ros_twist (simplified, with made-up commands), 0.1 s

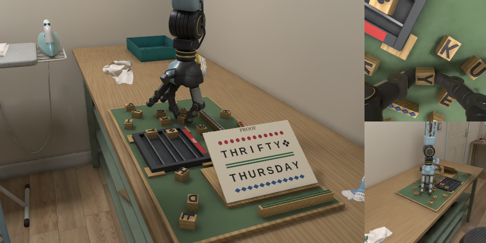R 459 397 43, -4 3 -100, -74 67 4, 27, tips 0 -27 176, 30 119 162, 0 24 178, -30 117 163. Camera 452 -630 484, 0 91 -41, 100 0 1

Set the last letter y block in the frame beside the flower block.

twist: {linear: {x: 0.001, y: -0.004, z: 0.098}, angular: {x: 0.00, y: 0.00, z: 0.00}}
gripper: {position: 0.012}
thumb: {thumb_x: 0.000, thumb_y: 0.015, thumb_z: -0.001}
index: {index_x: 0.000, index_y: -0.021, index_z: 0.022}
middle: {middle_x: 0.000, middle_y: -0.013, middle_z: -0.004}
ring: {ring_x: 0.000, ring_y: -0.024, ring_z: 0.017}
